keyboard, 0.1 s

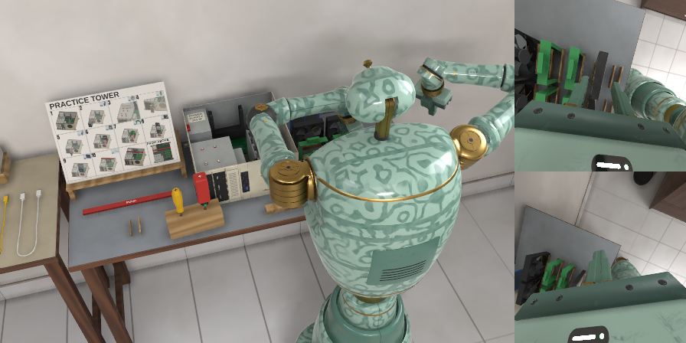R 517 1159 1416, 22 94 25, 75 1 -67, 0. L 283 1270 1410, 34 94 8, 23 0 -97, 42. Base. Camera 2238, -4 70 71, 100 6 0

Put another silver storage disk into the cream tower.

L> d1 f10 w1
